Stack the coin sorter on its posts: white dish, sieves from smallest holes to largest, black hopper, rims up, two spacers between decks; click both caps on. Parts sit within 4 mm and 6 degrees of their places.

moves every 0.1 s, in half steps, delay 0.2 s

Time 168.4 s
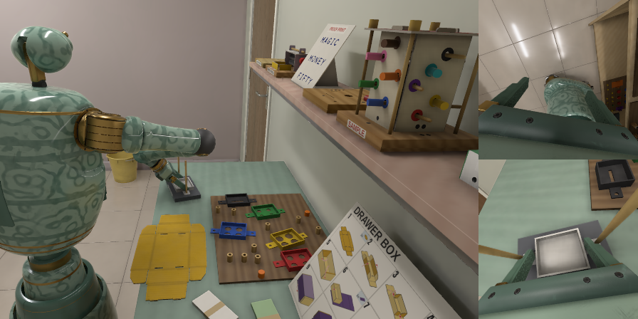C524 R451667559563572528539501408096e476601511 L345696574500600500593500464110e311658512

hold
R491488494
R480474489
R470460483
R463454476500502500495
R472462461500504500500
R482474447500508498481
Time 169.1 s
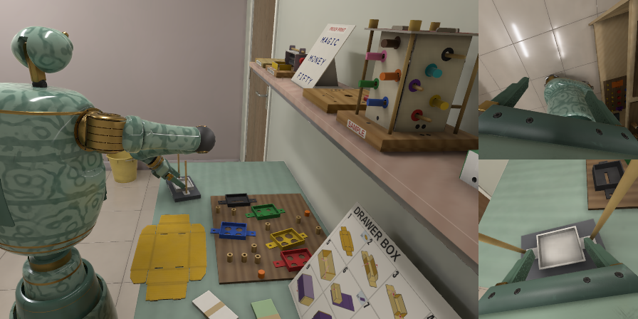C524 R447662556563572528539502408096e475598513 L345696574500600500593500464110e311658512

R495482426498512498500
R504486408498516500485
R516488399498522500500
R528490401498526498490
R539490421498528498500e522476477
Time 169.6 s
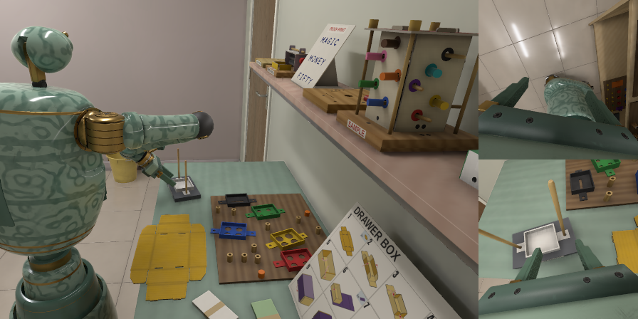C524 R443655540565572523532502405062e474587518 L345696574500600500593500464110e311658512

R549490443498530500493
R563494461498530500500
R574496477498526500496
R587500485498518500500
R599504485
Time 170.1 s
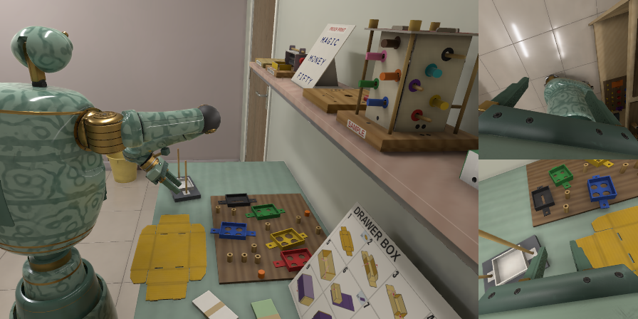C524 R455652521569572505507501400045e481580509 L345696574500600500593500464110e311658512

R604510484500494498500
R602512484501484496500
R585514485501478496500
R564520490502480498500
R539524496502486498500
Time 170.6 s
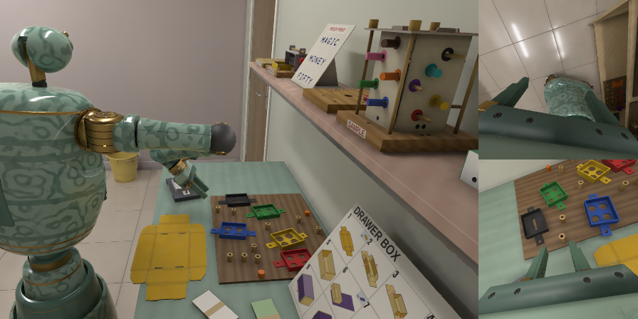C524 R481654517570572502504500400041e494585473 L345696574500600500593500464110e311658512

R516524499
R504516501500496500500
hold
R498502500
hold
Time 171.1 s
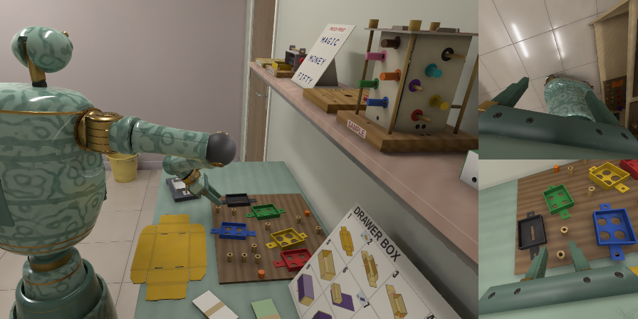C524 R491660515570571510514500401041e494587460 L345696574500600500593500464110e311658512

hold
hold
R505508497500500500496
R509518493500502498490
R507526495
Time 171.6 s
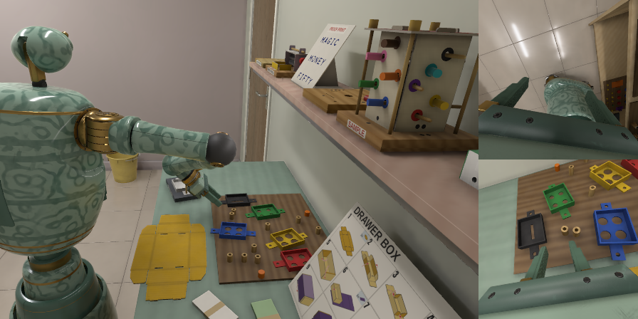C524 R491661515570571510515500401041e494587460 L345696574500600500593500464110e311658512

R502530498500500500496
R500526498
R500520498
R498510500
hold
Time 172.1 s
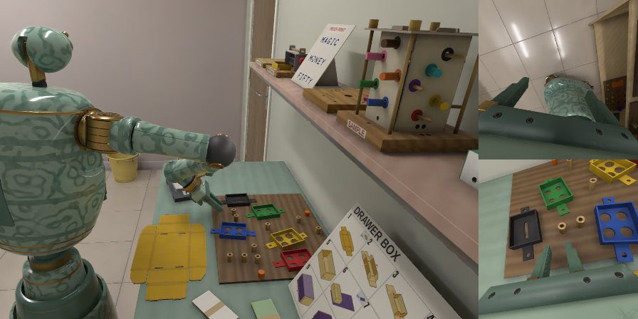C524 R493667514570571510514500401027e494589462 L345696574500600500593500464110e311658512

R500500500
R500500500500500500473
hold
hold
hold
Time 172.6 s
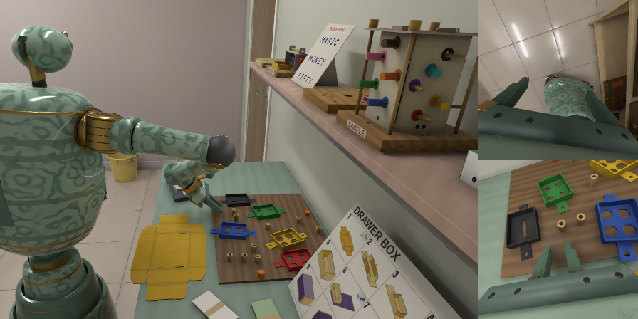C524 R492669515570571510514500401011e493590463 L345696574500600500593500464110e311658512

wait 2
R500482498
R503466496500498500510
R514456490500494500509
R527454482500488500520
R541464470500480500500
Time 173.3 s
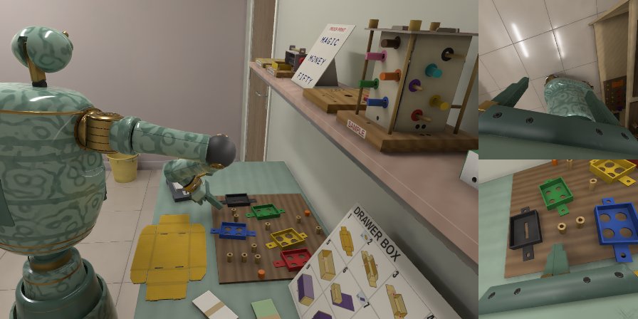C524 R493665514570571510515500401004e494588460 L345696574500600500593500464110e311658512

R553476462500474500519
R555488462500474498500
R548496467500478498503
R530508476500486500500
R514514488500492500500e490502476
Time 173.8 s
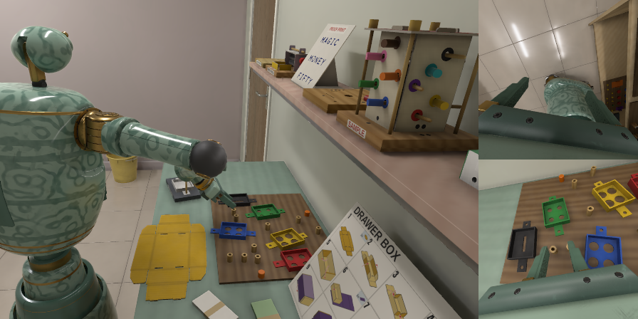C524 R504657506567571523533500405037e487583433 L345696573500600500593500464110e311658512

R505514495
hold
R500502500
hold
hold
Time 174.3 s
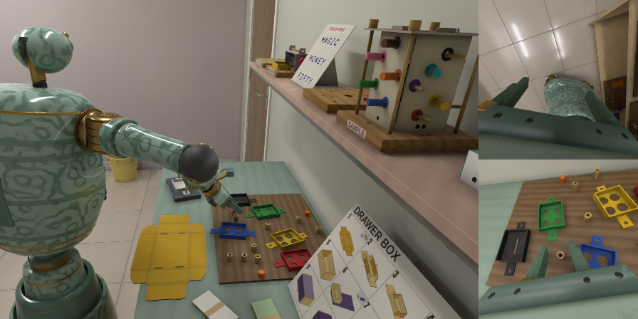C524 R509660503565571528540500408040e484583427 L345696574500600500593500464110e311658512

hold
R498510500500500500491
R498520502500500500487
R500530502
R500532500
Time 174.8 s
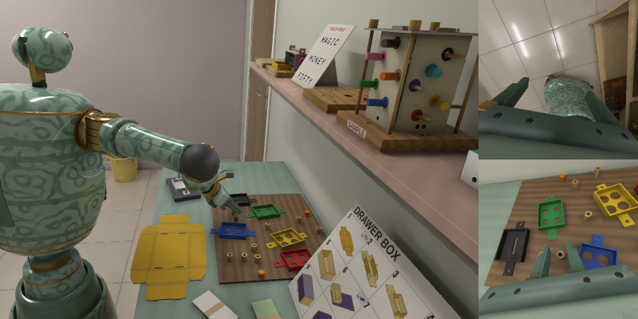C524 R509662503565571528539500408027e484583427 L345696574500600500593500464110e311658512

R498528498
R498518500e509500520
R500510500e506498513
Re503498505
hold
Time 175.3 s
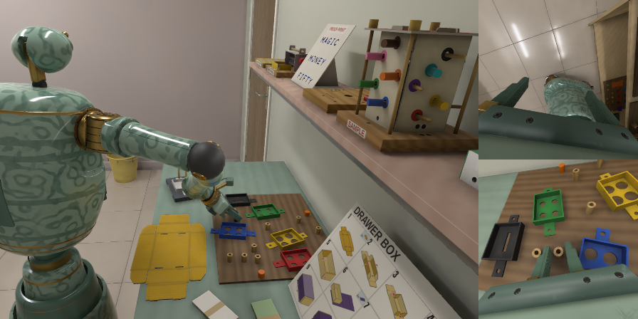C524 R509669503565571528539500408027e487584433 L345695574500600500593500464110e311658512

R498498500502500500473
hold
hold
hold
hold
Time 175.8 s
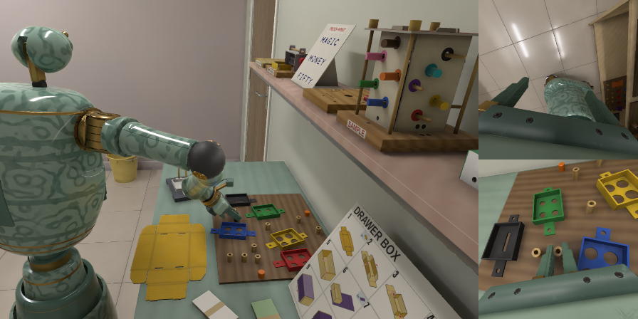C524 R509669503565571528539501408015e487583434 L345696574500600500593500464110e311658512

hold
R500490500
R500480500
R498466502
R495452505500498500500
R487446518500496500500
R478444535500494500500
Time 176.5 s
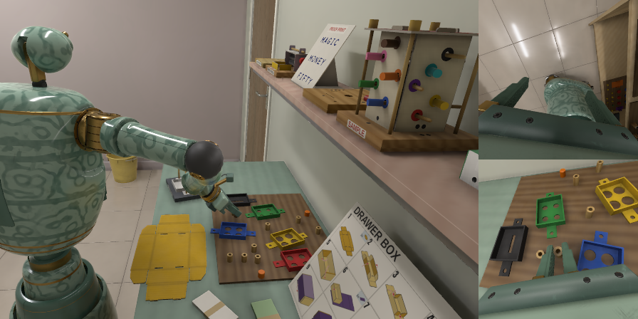C524 R508663504565571529540501408015e486582431 L345696574500600500593500464110e311658512

R467448554500490500500
R457452566500488500500
R454454574500486500500
R451452577500486500500
R451450579500486500500
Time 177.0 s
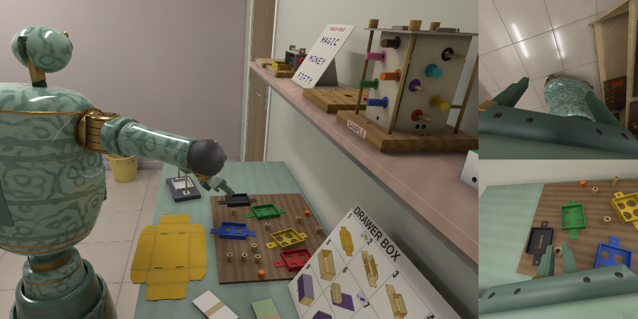C524 R500649517562571534547501412015e487582433 L345696574500600500593500464110e311658512

R451452577500486500500
R449452577500486500500
R447452577500486500500e516488581
R442456574500484500500e509486584
R436460571502484500500e503484585
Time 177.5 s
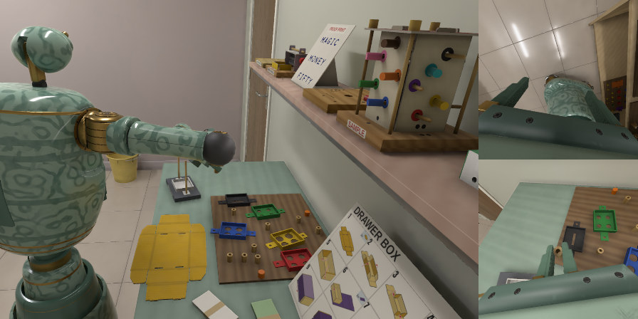C524 R486636538557571542559500419015e493583453 L345696574500600500593500464110e311658512

R431464566502484500500
R425468563500484500500
R418476558500484500500
R413482553500484500500
R410488545500486500500
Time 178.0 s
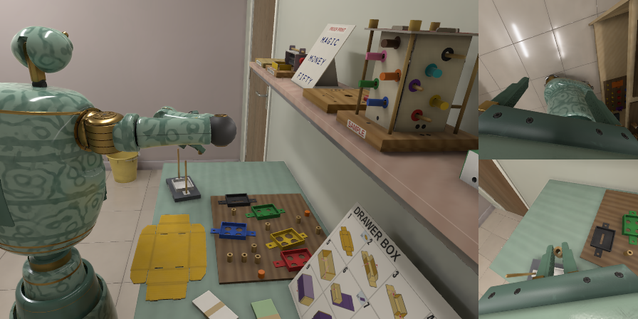C524 R467626557550571550570500429015e493579478 L345696574500600500593500464110e311658512

R409494538502486500500
R420504530502488500500e466490572
R436512522500490500500
R459516514
R479520505500496502500
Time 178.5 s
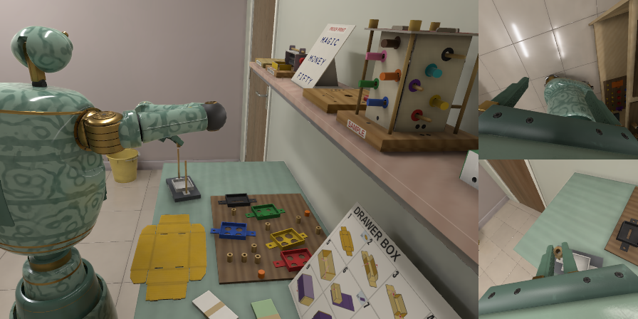C524 R444625568544570556579500438015e485575502 L345696574500600500593500464110e311658512

R494512501
R500504500
R500502500
hold
hold
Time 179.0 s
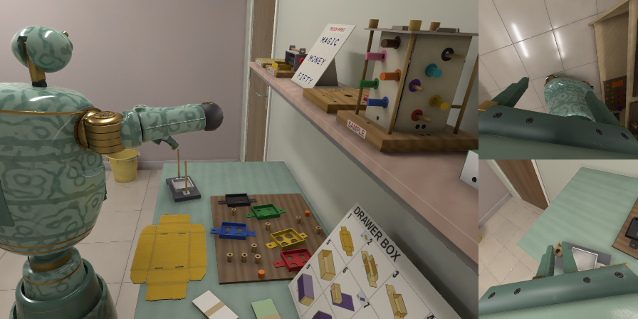C524 R440628569542571557580501440015e482577507 L345696574500600500593500464110e311658512

hold
R505496507
R512496516
R517500521
R515504521
R510506514500500498500
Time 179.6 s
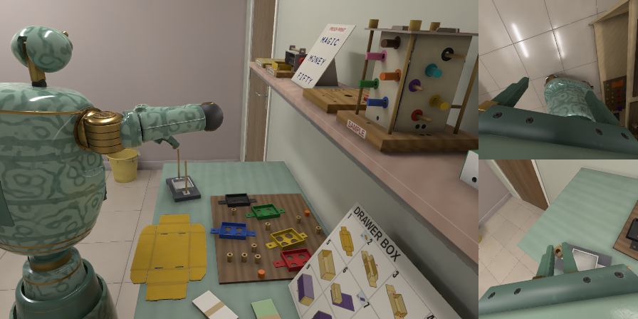C524 R441628571542571557580500440015e482577507 L345696574500600500593500464110e311658512

R503508505
R500510500
R500512500
hold
R498502498
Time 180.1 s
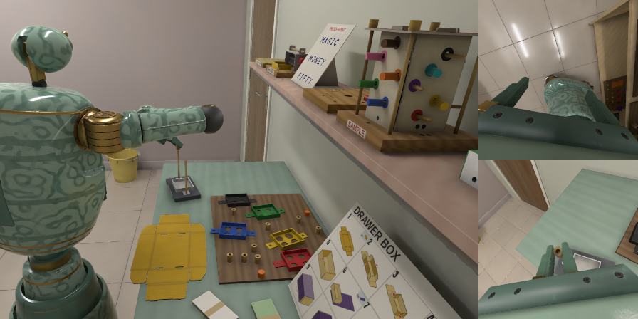C524 R444630575543571557580500440015e482579507 L345696574500600500593500464110e311658512

hold
hold
R500516500
R500534500
R500556500
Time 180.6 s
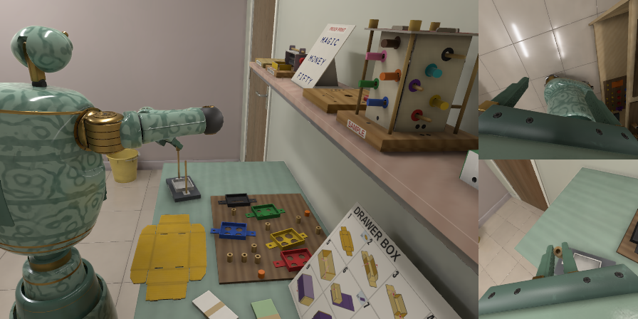C524 R444631574543571557580500440015e482580507 L345696574500600500593500464110e311658512

R500574500
R500586498
R500586498
R500582500
R500572500
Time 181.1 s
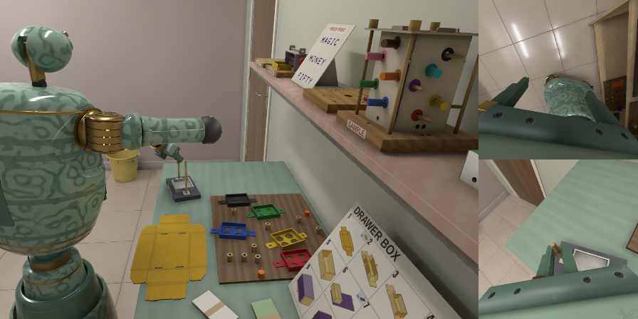C524 R444648575543571557580500440015e481590508 L345696574500600500593500464110e311658512

R498552498
R498532498500498500510
R500512500500500500505
R500502500
hold
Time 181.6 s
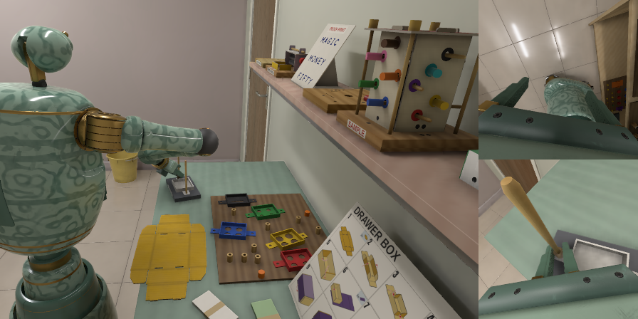C524 R444665575542570557580500440026e478600508 L345696574500600500593500464110e311658512

hold
hold
hold
R493488493
R486474484500500500503e504486503
R480456473
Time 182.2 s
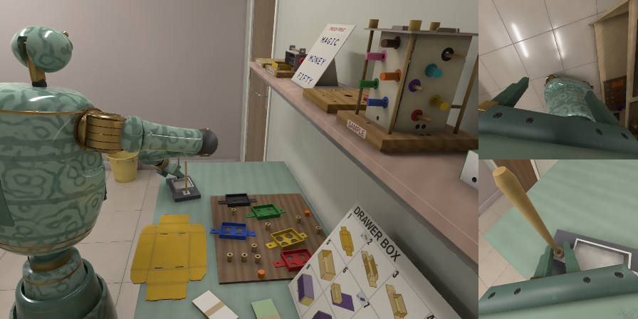C524 R444665575543571557580500440020e478600508 L345696574500600500593500464110e311658512

R475444464
R481438465500506500500
R494432473500510500500
R515426472500516500500
R534424467500522500503
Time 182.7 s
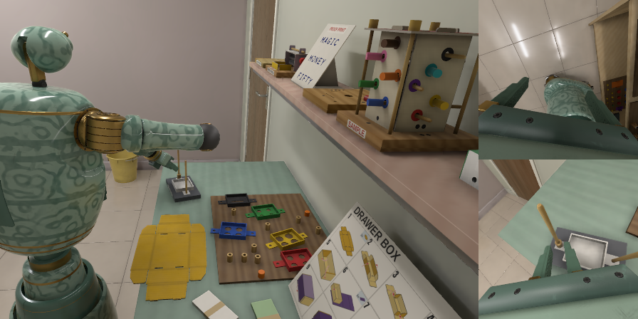C524 R439652567544571556579500438023e479596508 L345696574500600500593500464110e311658512

R553430462498526500500
R569438460498528500500
R579448458500528500500
R588458455500528500500
R592468456500528498500
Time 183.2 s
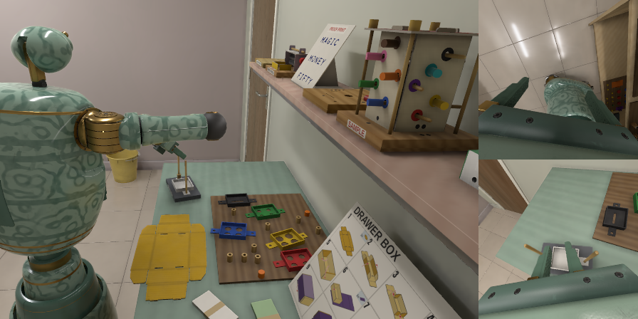C524 R452633557554571545564500423026e485583502 L345696574500600500593500464110e311658512

R594474456500528498503
R594480456500528500500
R593488452500526500500
R589500447500526498500
R584514442500526500504
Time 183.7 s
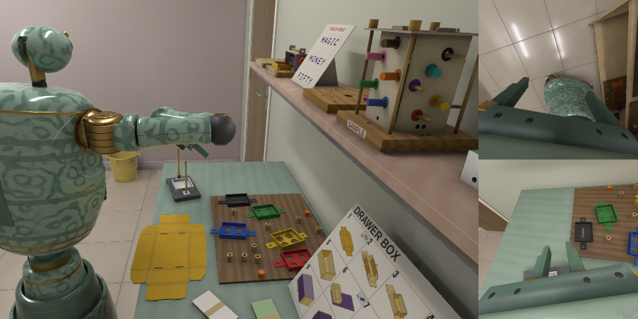C524 R477626545564571530542501409029e493579480 L345696574500600500593500464110e311658512

R576528441498524500500
R566544438498524498503
R553558435500522498500
R542566438500518500500
R532574440500514500500
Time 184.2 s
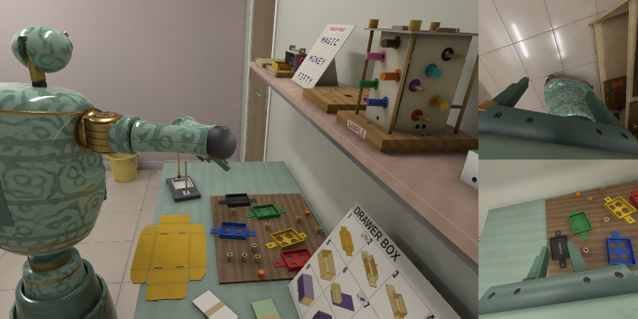C524 R498634529569571514520500402036e494582459 L345696574500600500593500464110e311658512

R523578445500514500503
R515572456500510500500
R511562467500506500500
R507546479500504500500
R502530490500502500500
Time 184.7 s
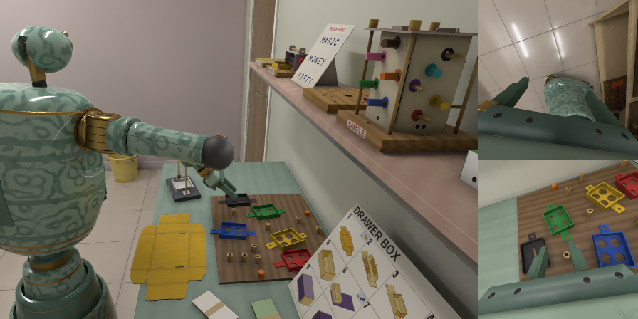C524 R505654515570571505508500400039e493585450 L345696574500600500593500464110e311658512

R498516498
R498506500
hold
hold
R500510500500500500491
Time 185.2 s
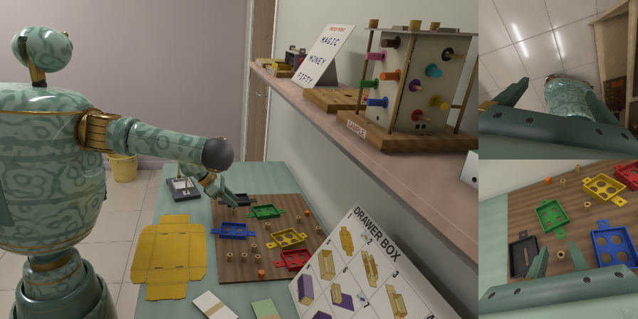C524 R506660513571571504506500400039e493587451 L345696574500600500593500464110e311658512

R500522500500502500488
R500530500e503504521
R500532500
R500528500
R498520498
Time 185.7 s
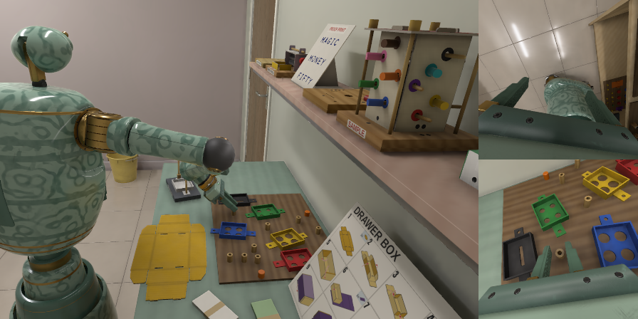C524 R506665513571571504505500400027e493588454 L345696574500600500593500464110e311658512

R498508500
R498502500
hold
R500500500500500500473
hold
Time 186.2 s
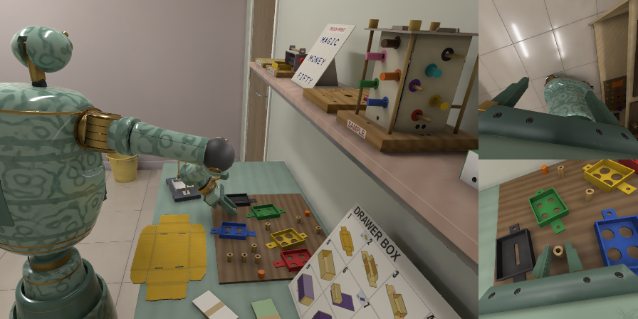C524 R506669513571571504505500400027e493589456 L345696574500600500593500464110e310658512

hold
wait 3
R500490500
R500478500
R498460502
R493444505
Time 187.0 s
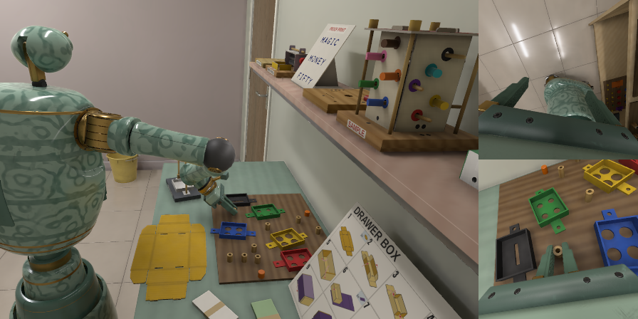C524 R506669513571571504505500400016e493589456 L345696574500600500593500464110e310658512

R481436519500498500500
R468434535
R458432550500498500500
R448432561500498500500
R443434564500496500500e504482580
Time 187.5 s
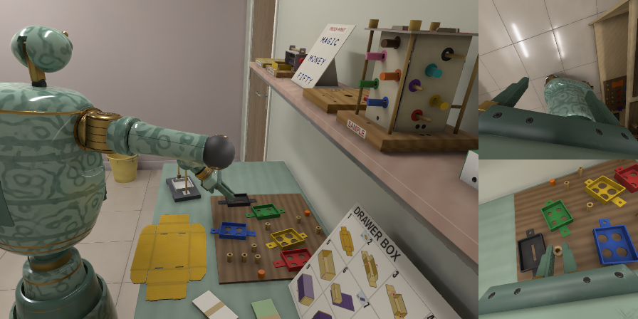C524 R502654517570571505506500400016e493586454 L345696573500600500593500464110e310658512

R441434564
R436434559500498500500
R431440556498496500500
R424446549
R413452541500496500500e466428598
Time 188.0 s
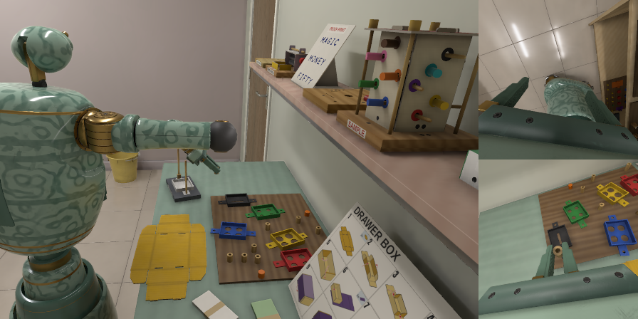C524 R486635534570571507509501400016e493581475 L345696574500600500593500464110e311658512

R405466526e450416599
R401478511500498500500e443428592
R413494501498498502500e445452576
R430510493
R455520493500498502500
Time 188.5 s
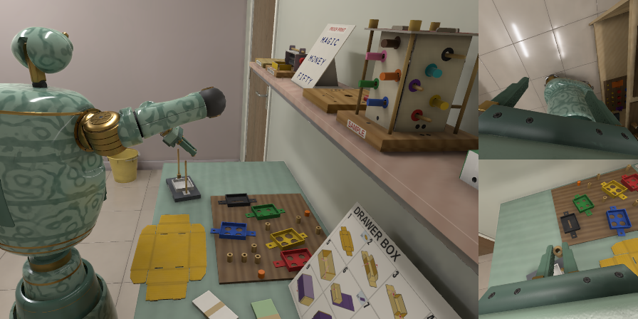C524 R462624543571570510513500401016e482562503 L345696574500600500593500464110e311658512

R478522497
R492516499
hold
hold
R500500498
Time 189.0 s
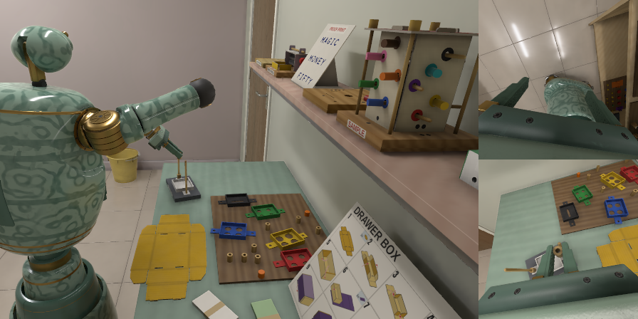C524 R452628542571570510514500401016e475560513 L345696574500600500593500464110e310658513

hold
hold
R510498502
R520498503
R526500502
R526502502
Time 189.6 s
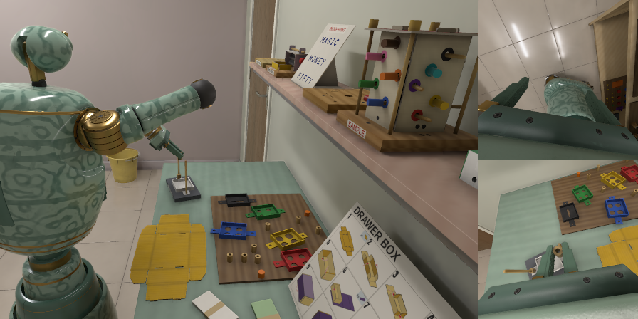C524 R453628543570570510514500401016e476560512 L345696574500600500593500464110e310658513

R516506501
R506508501
R500510500
R500512500
hold
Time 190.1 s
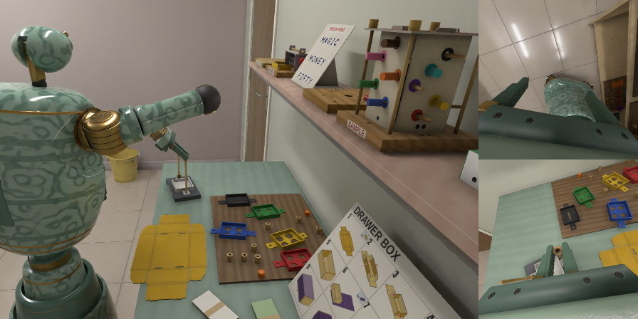C524 R458629543570570510514500401016e480564508 L345696574500600500593500464110e310658513

hold
hold
R500516500
R500536500e503536507
R500558500e503556509
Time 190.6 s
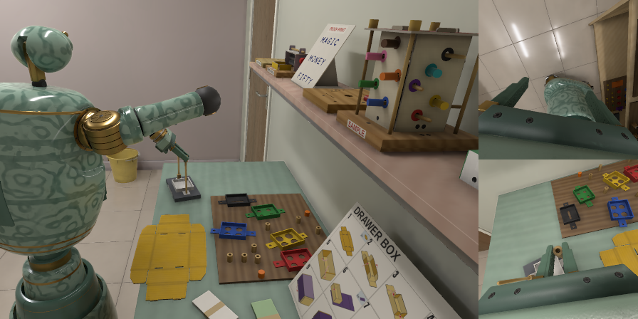C524 R458631543570570510514500401016e480565508 L345696574500600500593500464110e310658513

R500574500
R498584500
R498588500
R500582500
R500572500
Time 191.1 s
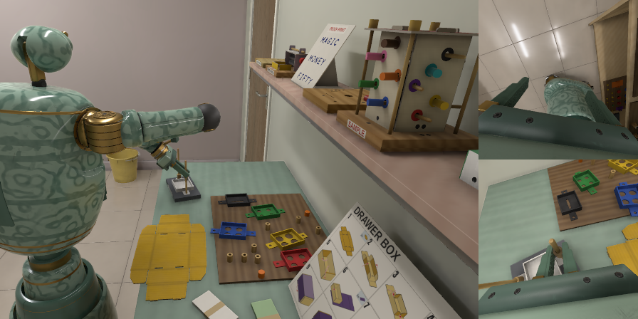C524 R458651543570570510514500401016e479579511 L345696574500600500593500463110e310658513

R498550500
R498530498500500500510
R498514498500500500505
R500504498
R500502500500500502500
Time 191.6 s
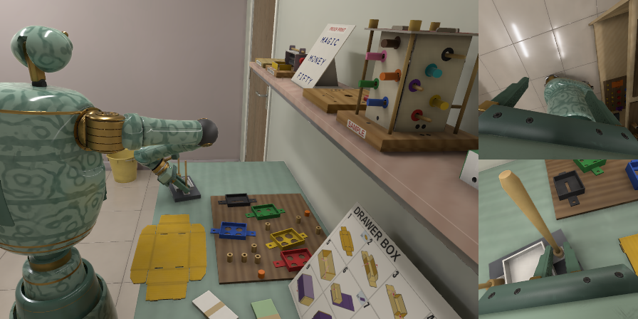C524 R457665543571570510514500401025e478593512 L345696574500600500593500464110e310658513

hold
hold
R490486496
R478472497500500500503
R464454496
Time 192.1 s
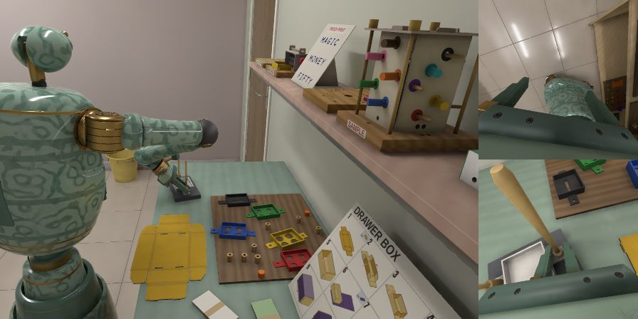C524 R457665543570571510514500401020e478593511 L345696574500600500593500464110e310658513

R456438495500504500500e473446540
R462420498500510500500e470428538
R473408504500516500505
R487404504500522500500
R500408500498528500505
